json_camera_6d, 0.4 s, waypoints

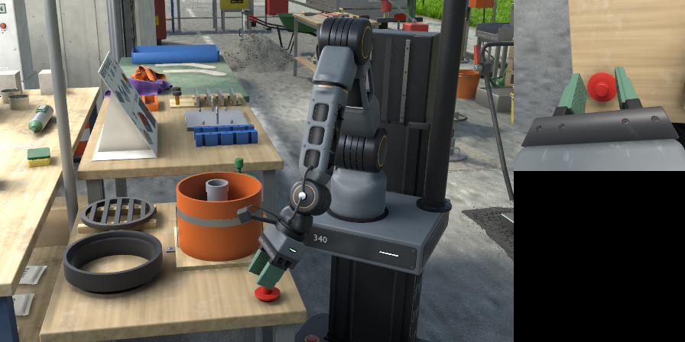R 11 214 1233, -51 85 13, -30 -32 90, 44. Base. Camera 668, 0 -94 -33
{"arm": {"position": [0.011, 0.214, 1.233], "rotation": [-0.802, -0.423, -0.422, -0.304, -0.319, 0.898], "gripper": 0.044}, "base": [0.000, 0.000, 0.000]}

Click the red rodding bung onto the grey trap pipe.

{"arm": {"position": [0.012, 0.233, 1.239], "rotation": [-0.803, -0.423, -0.420, -0.303, -0.317, 0.899], "gripper": 0.000}, "base": [0.000, 0.000, 0.000]}
